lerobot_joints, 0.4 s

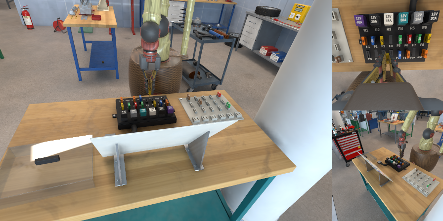R joints 12 -10 39 121 2 29 -21, 375 -68 112, 1 2 -100, 13 -99 -2, 8. Torso joints 269. Camera 1174 -133 606, -77 16 -61, 13 99 9
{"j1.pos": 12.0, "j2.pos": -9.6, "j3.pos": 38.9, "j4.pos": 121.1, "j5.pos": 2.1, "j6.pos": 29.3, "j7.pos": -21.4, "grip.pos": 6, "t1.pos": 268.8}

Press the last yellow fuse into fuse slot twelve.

{"j1.pos": 13.2, "j2.pos": -8.0, "j3.pos": 40.3, "j4.pos": 120.4, "j5.pos": 0.0, "j6.pos": 26.7, "j7.pos": -20.8, "grip.pos": 0, "t1.pos": 268.8}
